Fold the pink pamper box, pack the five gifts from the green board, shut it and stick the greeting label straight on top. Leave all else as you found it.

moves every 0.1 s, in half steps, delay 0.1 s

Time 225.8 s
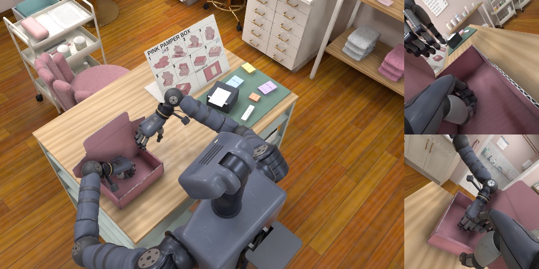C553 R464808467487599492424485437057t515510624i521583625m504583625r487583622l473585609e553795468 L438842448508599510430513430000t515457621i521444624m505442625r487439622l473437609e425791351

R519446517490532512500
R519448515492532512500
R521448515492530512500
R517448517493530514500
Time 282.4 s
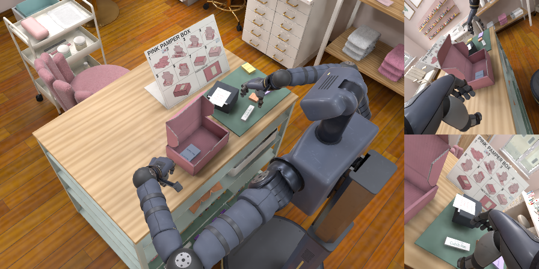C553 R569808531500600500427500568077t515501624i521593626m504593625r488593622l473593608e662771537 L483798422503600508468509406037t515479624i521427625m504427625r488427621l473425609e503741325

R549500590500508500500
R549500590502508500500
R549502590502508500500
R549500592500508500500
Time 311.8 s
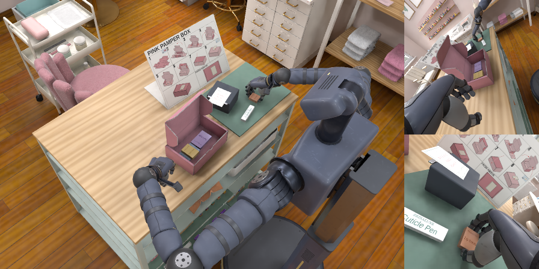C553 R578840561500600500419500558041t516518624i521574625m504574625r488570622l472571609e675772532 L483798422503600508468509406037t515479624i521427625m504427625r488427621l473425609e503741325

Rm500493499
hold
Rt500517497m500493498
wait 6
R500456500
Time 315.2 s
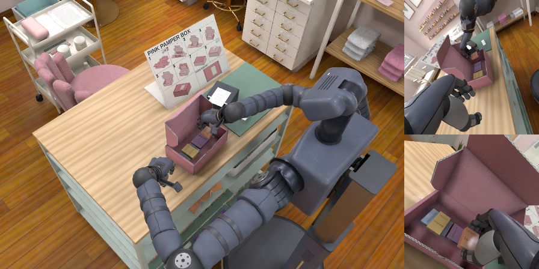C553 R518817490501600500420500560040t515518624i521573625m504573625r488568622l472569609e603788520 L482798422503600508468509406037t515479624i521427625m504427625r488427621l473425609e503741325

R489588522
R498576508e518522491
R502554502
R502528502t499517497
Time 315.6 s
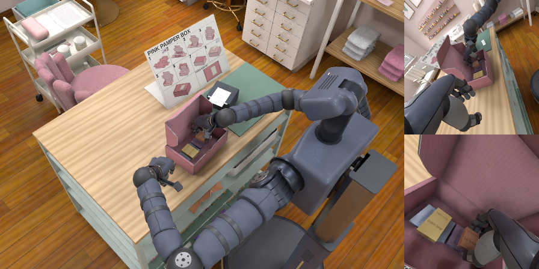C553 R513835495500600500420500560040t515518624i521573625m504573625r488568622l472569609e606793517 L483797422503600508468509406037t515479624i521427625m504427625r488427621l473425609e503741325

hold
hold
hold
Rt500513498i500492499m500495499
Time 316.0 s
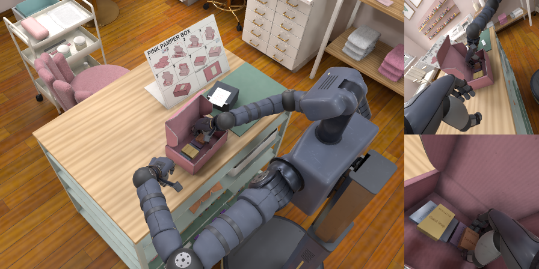C553 R514837495500600500420500560040t514518624i521573625m504573625r488568622l472569609e606794517 L483798422503600508468509406037t515479624i521427625m504427625r488427621l473425609e503741325

Rt500505500i500497500m500498500
Rt500499500i500501500m500501500r500501500l500501500
Rt500498500i500502500m500502500r500503500l500503500
Rt500497500i500504500m500504500r500504500l500504500
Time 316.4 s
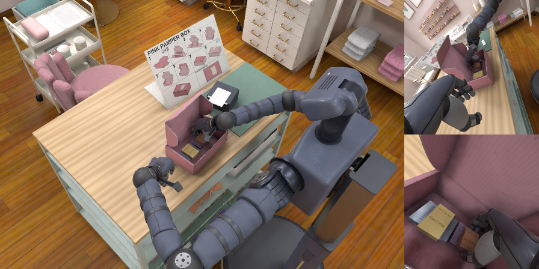C553 R514837495500600500420500560044t514516625i521574626m504575626r487569622l472570609e606794517 L483798422503600508468509406037t515479624i521427625m504427625r488427621l473425609e503741325

Rt500496500i500504500m500504500r500505500l500505500
Rt501496500i500506500m500506500r500512500l501510500
Rt501498500
Rl500508500
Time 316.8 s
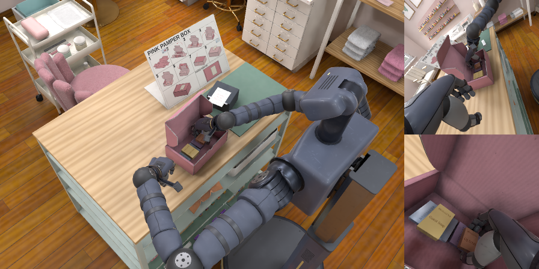C553 R514837495500600500420500560054t515512625i521580626m504581626r487580622l473580610e606794517 L483798422503600508468509406037t515479624i521427625m504427625r488427621l473425609e503741325

hold
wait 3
R500498500
R500488500
R500456500
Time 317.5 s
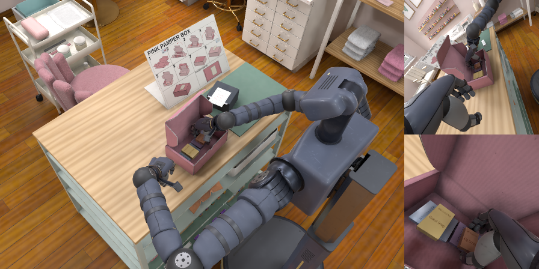C553 R514837495500600500420500560055t515512625i521581626m504582626r487582622l473584610e606794517 L483798422503600508468509406037t515479624i521427625m504427625r488427621l473425609e503741325

R502426498
R502414494
R502418492m500499500e476468513
R502450494e484476509
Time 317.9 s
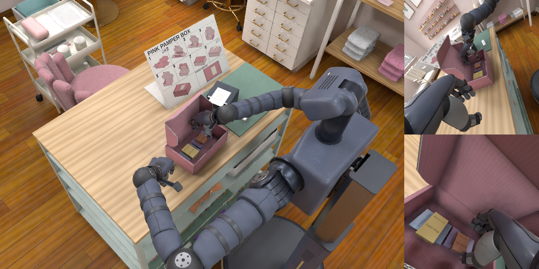C553 R514821494499600500420500560055t515512625i521581626m504582626r487582622l473584610e603788520 L483798422503600508468509406037t515479624i521427625m504427625r488427621l473425609e503741325

R500484498
hold
hold
R531482471t500504500i500496500m500496500r500496500l500497500
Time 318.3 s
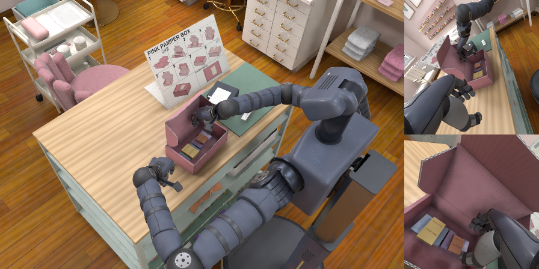C553 R514817494500600500420500560054t515512625i521581626m504581626r487582622l473584610e602787520 L482798422503600508468509406037t515479624i521427625m504427625r488427621l473425609e503741325

R562466450t500505499i500498499m500498499l500496500
R583466479t501516498i500492499m500495499
R593474525t500503500i500498500m500498500e565496540
R590484555t500510499i500493500m500496500e586490549
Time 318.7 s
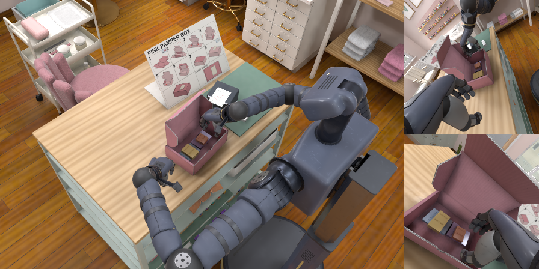C553 R528811489499600500420499560039t516522624i521575625m504577625r488578622l473580610e611788524 L482798422503600509468509406037t515479624i521427625m504427625r488427621l473425609e503741325

R585490569t499494500i500503500m500501500e598486546
R581492573t500494500i500503500e606480542
R577492575500498498500
R573494579500494498500
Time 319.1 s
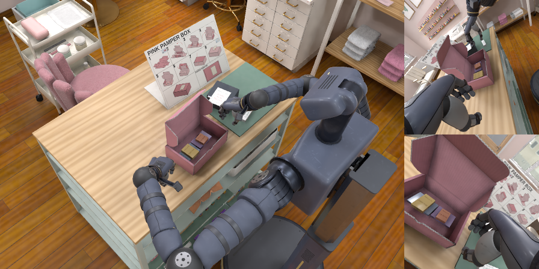C553 R544809502499600500420499560042t515519624i521576625m504577625r488578622l473580610e627785532 L483798422503600508468509406037t515479624i521427625m504427625r488427621l473425609e503741325

R569496584500492500500
R563500588500488500500
R555506590500486500500
R547526582500488500500
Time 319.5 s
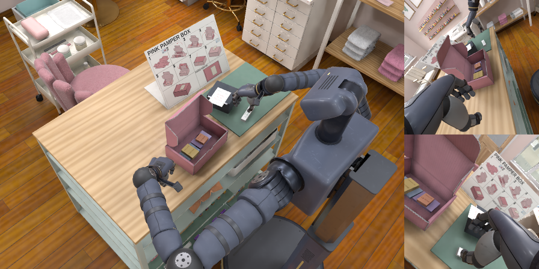C553 R559808520500600500416500555046t515516624i521577625m504577625r487578622l473580610e654777536 L483798422503600508468509406037t515479624i521427625m504427625r488427621l473425609e503741325

R538546567500490500500
R523552537500494500500
R508546512
R500528502
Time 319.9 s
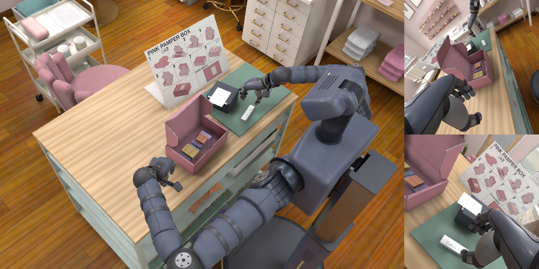C553 R568816535500600500412500548046t515516624i521577625m504577625r487578622l473580610e669772535 L483798422503600508468509406037t515479624i521427625m504427625r488427621l473425609e503741325

R498510500500500500500
hold
hold
R502530500
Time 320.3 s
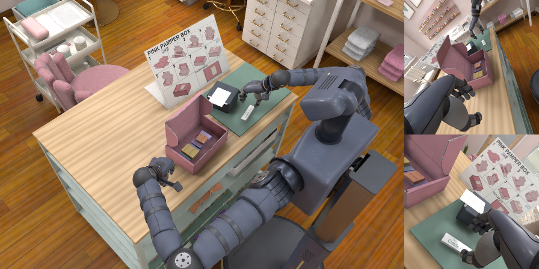C553 R568820535500600500412500548046t515516624i521577625m504577625r487578622l473580610e670773534 L483798422503600508468509406037t515479624i521427625m504427625r488427621l473425609e503741325

R502562502500502500500e500516492
R502574500e498522490
R500570500e498524490
R500558500
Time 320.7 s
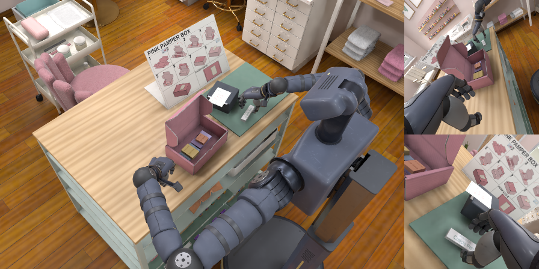C553 R568835535500600500413500549046t515516624i521577625m504577625r487578622l473580610e669777532 L483798422503600508468509406037t515479624i521427625m504427625r488427621l473425609e503741325

R500538500
R500518498
hold
hold
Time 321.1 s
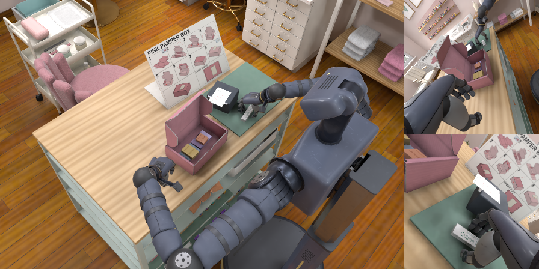C553 R568840535500600500413500549046t515516624i521577625m504577625r487578622l473580610e669779531 L483798422503600508468509406037t515479624i521427625m504427625r488427621l473425609e503741325

hold
Rt500505500i500495500m500495500r500495500l500497500
hold
Ri500495500r500495500l500497500
Rt500503500i500495500m500495500r500495500l500497500
Rt500503500i500495500r500495500l500496500
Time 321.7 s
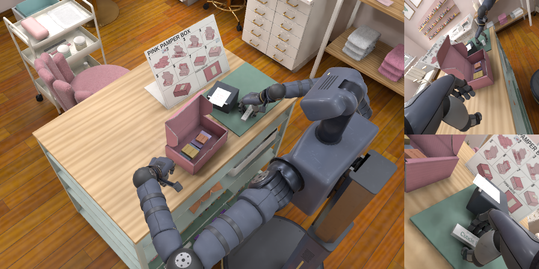C553 R568840535500600500413500549037t515520624i521572625m504573625r488573622l473577610e669779531 L483798422503600508468509406037t515479624i521427625m504427625r488427621l473425609e503741325

Rt500503500i500495500m500496500r500495500
Rt499503500i500495500m500495500r500495500l500496500
Rt499503500i500495500r500495500l500496500
Rt500503500i500495500m500495500r500494500l500496500
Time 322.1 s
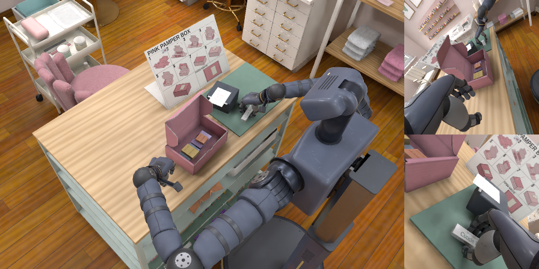C553 R568840535500600500413500549028t515524624i521566625m504568625r488567622l473573610e669779531 L483798422503600508468509406037t515479624i521427625m504427625r488427621l473425609e503741325

Rt500504500i500495500m500495500r500494500l500495500
Ri500495500m500495500r500494500l500495500
Rt500499500i500500499m500495500r500499500l500494500
Rt500503499i500498499m500500499r500498499l500492500
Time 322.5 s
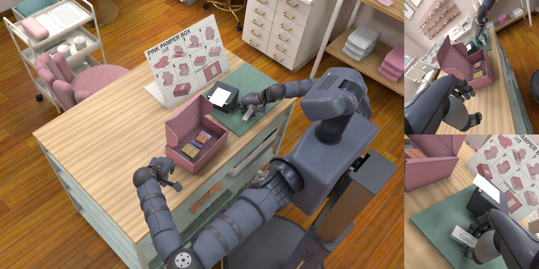C553 R568840535500600500413500549021t515525624i521561626m504562625r487561622l473567610e669779531 L483798422503600508468509406037t515479624i521427625m504427625r488427621l473425609e503741325

Rt501511497i500495498m500500499r500498499l500493500
Rt501518496i500492498m500498499r500497499
Rt501518496i500490498m500496499
Ri499490497
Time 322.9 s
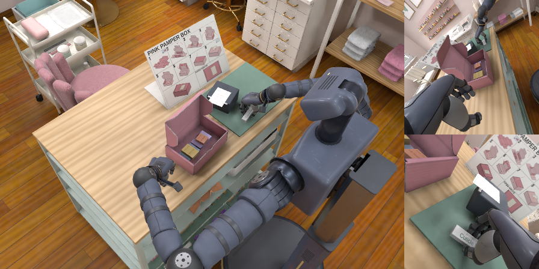C553 R568840535500600500413500549020t515527624i521561625m504561625r487560622l473559610e669779531 L483798422503600508468509406037t515479624i521427625m504427625r488427621l473425609e503741325

Rr501497499
hold
hold
hold
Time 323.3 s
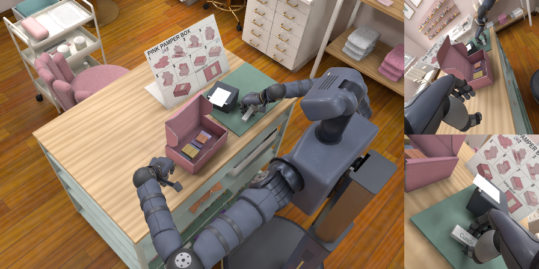C553 R568840535500600500413500549019t515527624i520561625m504561625r488560622l473558610e669779531 L483798422503600508468509406037t515479624i521427625m504427625r488427621l473425609e503741325

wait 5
R500456500
R500410500
R498392498500502500500
R494396490
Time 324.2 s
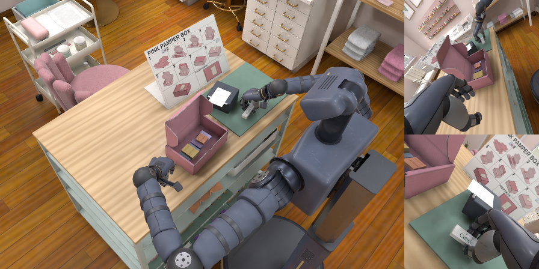C553 R568827535500600500413500549019t515527624i520561625m504561625r488560622l473558610e670774533 L483798422503600508468509406037t515479624i521427625m504427625r488427621l473425609e503741325

R477412469500506500500
R458434448500510500500
R441464432500512500500e402532510
R435490420500514498500t499516495i500489496e386542500
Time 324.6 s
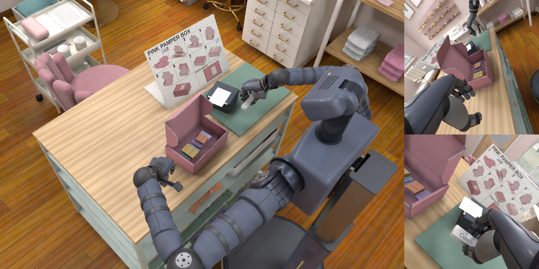C553 R563811528499600500415499553019t515527624i520561625m504561625r488560622l473558610e662775536 L483797422503600508468509406037t515479624i521427625m504427625r488427621l473425609e503741325

R431502418500514498500e379546488
R429506421500510500500e381542478
R427506425500506500500e385532472
R423506427500504500500e389524466
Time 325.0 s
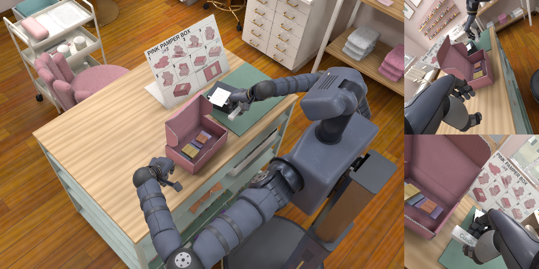C553 R548810511500600500421500561019t515527624i521560625m504561625r488560622l473558610e636784534 L482798422503600508468509406037t515479624i521427625m504427625r488427621l473425609e503741325

R421508429e394518460
R421508431e402512456
R421508433e408508451
R418510437e414502449
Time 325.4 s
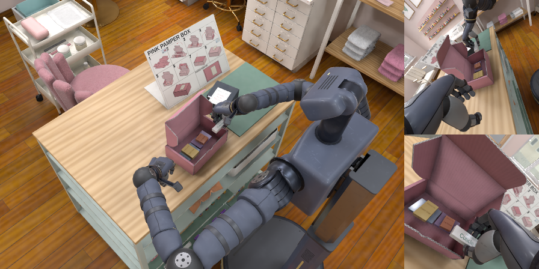C553 R528812493501600500422501562019t515527624i521560625m504561625r488560622l473558610e608788522 L482798422503600508468509406037t515479624i521427625m504427625r488427621l473425609e503741325

R414522457e428500453
R417538479e446500460
R438564500
R462582511
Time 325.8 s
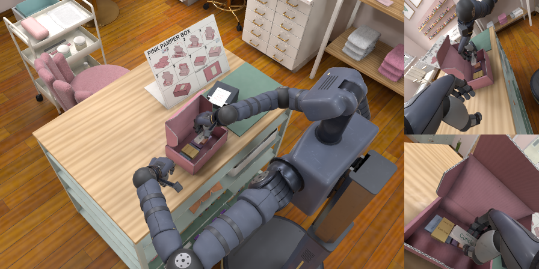C553 R512817485501600500422501562019t515527624i521560625m504561625r488560622l473558610e596788515 L482798422503600508468509406037t515479624i521427625m504427625r488427621l473425609e503741325

R484574511
R498554504
R502530502
hold
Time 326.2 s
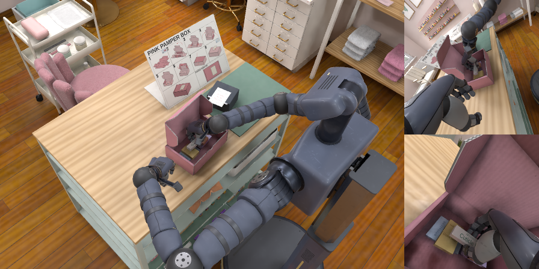C553 R507832486501600500422501562019t515527624i521560625m504561625r488560622l473558610e597793510 L483798422503600508468509406037t515479624i521427625m504427625r488427621l473425609e503741325

hold
hold
Rt500508498i500495498m500498499r500499500
Rt499500500i500499500m500499500r500499500
Rt500499500i500502500m500502500r500502500l500502500
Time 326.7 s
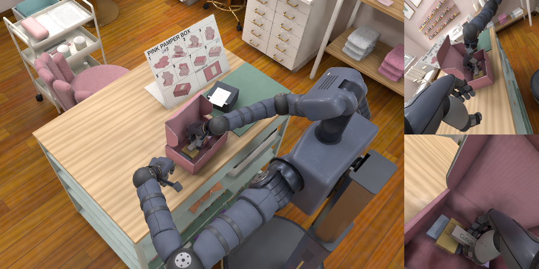C553 R507833487500600500422500562019t515526624i521560625m504561625r488560622l473558610e597793510 L482798422503600508468509406037t515479624i521427625m504427625r488427621l473425609e503741325

Rt500498500i500503500m500503500r500503500l500503500
Rt500497500i500504500m500505500r500504500l500505500
Rt500494500i500509500m500509500r500510500l500508500
Rt500497500r500510500l500509500
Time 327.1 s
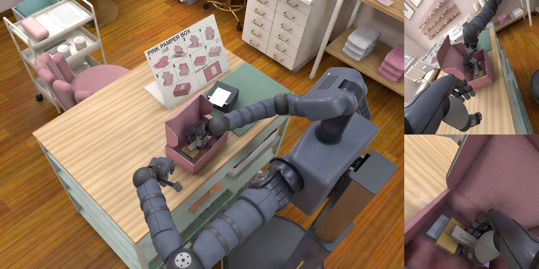C553 R507833487500600500422500562025t515523624i521564625m504564625r488563622l473561610e597793510 L482798422503600508468509406037t515479624i521427625m504427625r488427621l473425609e503741325

Rt501500500l500509500
Ri500502500m500502500l500507500
hold
hold
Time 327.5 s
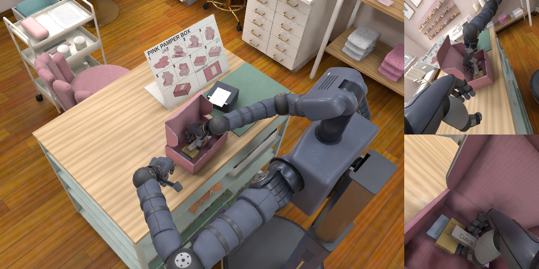C553 R507833487500600500422500562035t515521624i521571625m504571625r488573622l473572610e597793510 L483798422503600508468509406037t515479624i521427625m504427625r488427621l473425609e503741325

hold
R500498500
R500496500
R500478500
R502452500e490480512
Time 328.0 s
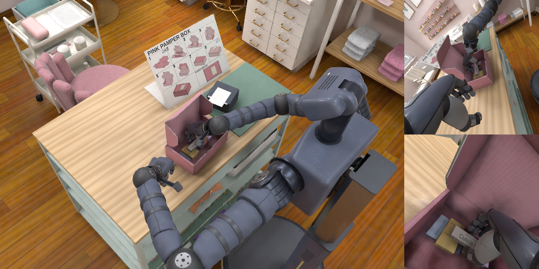C553 R507833487500600500422500562035t515522624i521571625m504572625r488573622l473574610e597793511 L483798422503600508468509406037t515479624i521427625m504427625r488427621l473425609e503741325

R502434498e487472515
R506430498
R506446498
R504474498
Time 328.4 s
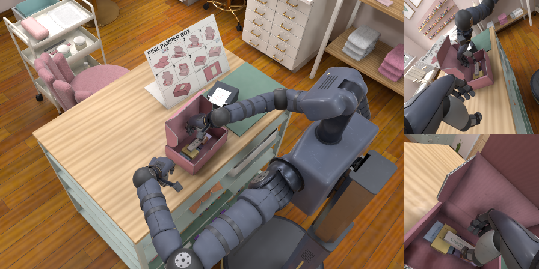C553 R508818486500600500422500562035t515522624i521572625m504572625r488573622l473574610e594788513 L483798422503600508468509406037t515479624i521427625m504427625r488427621l473425609e503741325

hold
hold
hold
R536482491t500492500i500509500m500508500r500508499l500509500 L494502512502490490500t500508500i500493500m500493500r500492501l500493500
R574466485m500509500 L491506524505478480500
